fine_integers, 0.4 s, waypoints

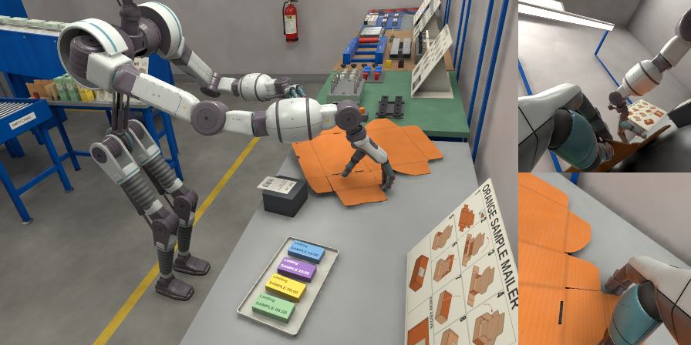R 982 -98 840, -24 0 -97, 97 1 -24, 118, tips 21 -11 153, 30 127 154, 6 127 154. L 678 242 942, 56 -62 -56, -33 45 -83, 0, tips 21 -47 152, 28 -65 154, 7 -66 154. Base. Camera 1089 -1250 1565, -34 79 -51, 93 34 -10
98201,-9830,83994,-20813,-21063,2520,11751,2106,-1094,15266,2953,12701,15421,552,12693,15410,67838,24227,94152,-8327,23511,-12264,0,2143,-4745,15217,2849,-6536,15352,663,-6552,15415,0,0,0

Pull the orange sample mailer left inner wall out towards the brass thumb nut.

92043,-9699,84380,-20388,-20628,3322,11753,2109,-1115,15296,2951,12703,15419,538,12727,15432,69614,31407,94603,-5978,24959,-12862,0,2370,-6862,14418,2866,-5208,14773,692,-5592,14912,-8,-5,-1
